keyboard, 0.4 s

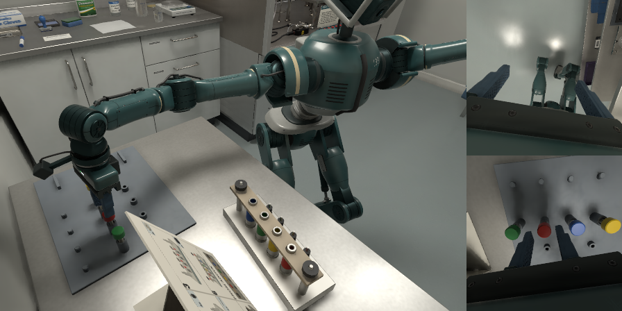R -276 500 425, -6 100 -7, -72 0 69, 38. L 642 316 662, 0 100 0, -94 0 -35, 110. Base. Camera 606, 2 63 77, 100 -3 0

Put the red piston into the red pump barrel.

R> d3 f8 w1 q1
